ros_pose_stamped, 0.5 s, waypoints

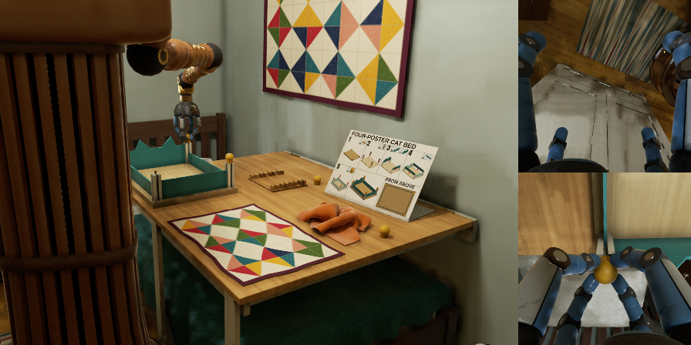R 856 -392 165, 0 0 -100, 43 90 0, 28, tips 0 -22 178, 24 0 178, 0 26 178, -24 0 178. L 664 328 40, 0 0 -100, 0 -100 0, 195, tips 0 110 179, 110 0 179, 0 -110 179, -110 0 179. Base. Camera -1393 -290 645, 94 -20 -29, -20 -98 2
right_pose: {position: {x: 0.8563, y: -0.3924, z: 0.1649}, orientation: {x: 0.219, y: 0.976, z: 0.000, w: 0.000}}
right_gripper: {position: 0.0283}
right_thumb: {thumb_x: 0.0000, thumb_y: -0.0217, thumb_z: 0.1779}
right_index: {index_x: 0.0238, index_y: 0.0003, index_z: 0.1777}
right_middle: {middle_x: 0.0003, middle_y: 0.0261, middle_z: 0.1779}
right_ring: {ring_x: -0.0241, ring_y: 0.0004, ring_z: 0.1780}
left_pose: {position: {x: 0.6635, y: 0.3278, z: 0.0397}, orientation: {x: -1.000, y: 0.000, z: -0.001, w: 0.001}}
left_gripper: {position: 0.1954}
left_thumb: {thumb_x: 0.0000, thumb_y: 0.1097, thumb_z: 0.1788}
left_index: {index_x: 0.1098, index_y: 0.0000, index_z: 0.1788}
left_middle: {middle_x: 0.0000, middle_y: -0.1098, middle_z: 0.1788}
left_ring: {ring_x: -0.1098, ring_y: 0.0000, ring_z: 0.1788}
base: {forward: 0.0000, left: 0.0000, turn_left: 0.000}

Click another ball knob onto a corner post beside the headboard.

right_pose: {position: {x: 0.8555, y: -0.3915, z: 0.1515}, orientation: {x: 0.217, y: 0.976, z: 0.001, w: 0.002}}
right_gripper: {position: 0.0136}
right_thumb: {thumb_x: 0.0000, thumb_y: 0.0023, thumb_z: 0.1639}
right_index: {index_x: -0.0090, index_y: 0.0003, index_z: 0.1569}
right_middle: {middle_x: 0.0003, middle_y: -0.0079, middle_z: 0.1568}
right_ring: {ring_x: 0.0099, ring_y: 0.0004, ring_z: 0.1560}
left_pose: {position: {x: 0.6639, y: 0.3275, z: 0.0395}, orientation: {x: -1.000, y: 0.000, z: -0.002, w: 0.001}}
base: {forward: 0.0004, left: 0.0001, turn_left: 0.001}
